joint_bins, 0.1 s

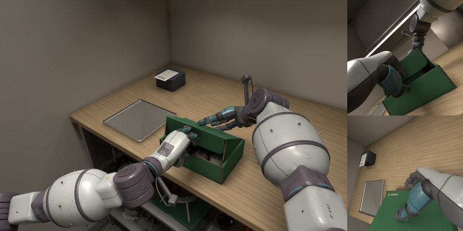R joints 80 28 -63 70 91 -60 64, 843 19 110, -35 82 -46, 80 0 -61, 89, tips 23 3 154, 30 113 154, 6 112 155. L joints 39 22 -49 118 -43 -67 60, 701 13 100, 74 10 -66, -67 0 -75, 29, tips 21 -33 153, 30 -83 155, 6 -82 154. Torso joints 514. Base. Camera 188 -345 660, 64 52 -56, 60 -80 -5

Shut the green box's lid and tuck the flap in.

125 132 129 136 122 137 125 195 128 128 128 128 128 128 128 128 128 126 128 127 128 126 128 129 67 128 128 128 128 128 128 128 128 128 128 128 128 128
